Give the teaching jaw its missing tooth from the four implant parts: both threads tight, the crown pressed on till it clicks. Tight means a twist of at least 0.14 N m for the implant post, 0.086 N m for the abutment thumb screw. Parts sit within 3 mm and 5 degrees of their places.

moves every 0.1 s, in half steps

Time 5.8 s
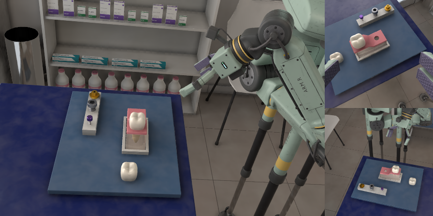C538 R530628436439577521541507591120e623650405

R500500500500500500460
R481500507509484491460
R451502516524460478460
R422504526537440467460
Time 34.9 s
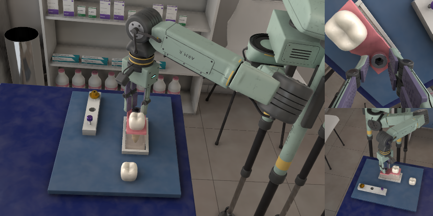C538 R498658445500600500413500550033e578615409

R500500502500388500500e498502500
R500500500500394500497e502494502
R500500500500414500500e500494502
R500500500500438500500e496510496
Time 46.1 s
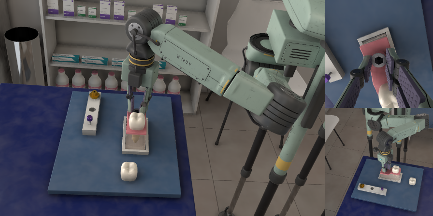C538 R498659445500600500591500459023e576621407

R498500500500620500500e498502500
R498500500500622500500e500498500
R498500500500620500500e498506498
R500500500500620500500e498506498
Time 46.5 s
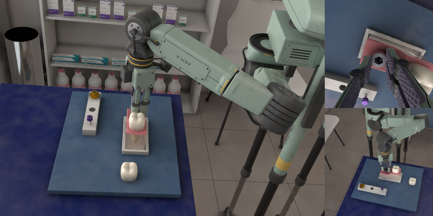C538 R497659445500600500527500404023e576621407

R500500502500622500500e498508498
R500500502500594500500
R500500502500548500500
R500500500
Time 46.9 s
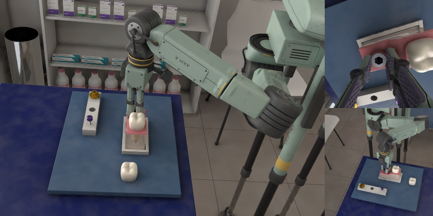C538 R497659445500600500474500404023e575624407

hold
hold
R500500500500500500510
R500500500500500500506
hold
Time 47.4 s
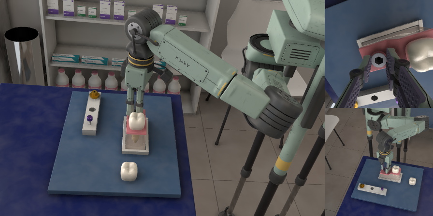C538 R497659445500600500473500404027e575624407

hold
R500498500500488500500
R502496500500470500500
R502496500500442500503
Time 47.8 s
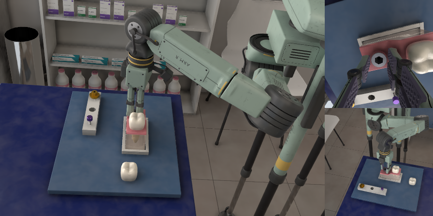C538 R497659445500600500483500401030e575623407

R502498500500410500500e519460509
R500498500500390500500
R500498500500384500500e511472509
R500500500500384500500e508488505
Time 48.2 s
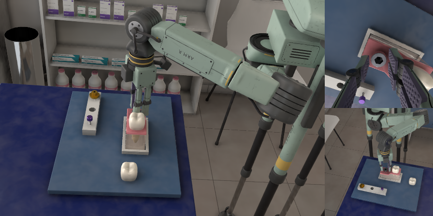C538 R498658445500600499553499415033e578615409

R500500500500384500500e502504498
R500500500500382500500e502502498
R500500500500384502500e500504498
R500500500500384500500e504494502
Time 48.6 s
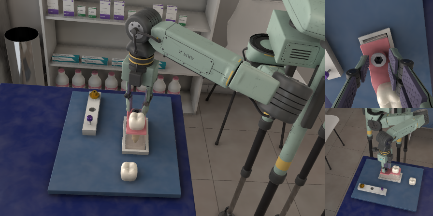C538 R498658445500600500599500484033e578615409

R500500500500384500500e502498500
R500500500500382500500e500502498
R500500500500384500500e502498500
R500500500500382500500e500506498
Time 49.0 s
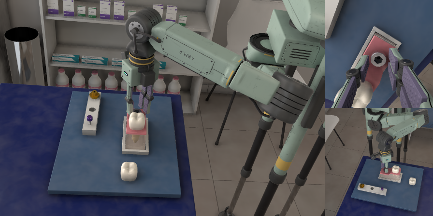C538 R498658445500600500578500563033e579614409

R500500500500382500500e502500500
R500500500500384500500e498506498
R500500500500384500500e504492502
R500500500500384500500e500500500
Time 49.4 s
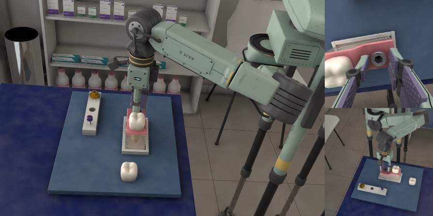C538 R498658445500600500503500600033e579615409

R500500500500384500500e500500500
R500502500500396500497e498510496
R500504500500424500500
R500506500500454500500
